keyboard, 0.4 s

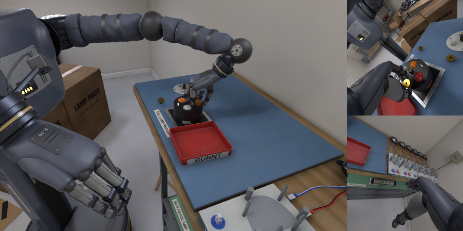R -133 289 194, 0 100 0, 98 0 -18, 96, tips 15 -12 123, 21 106 124, 4 106 125, -13 107 122, -28 104 102. L 94 391 619, 0 100 -1, 99 0 -11, 27, tips 15 -26 124, 24 -68 126, 7 -68 125, -10 -41 66, -22 -39 59. Base. Camera 497, 1 59 81, 100 -1 0

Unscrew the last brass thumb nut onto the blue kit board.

L> f1 x3 thumb 0 -3 0 index 0 3 0 middle 0 2 0
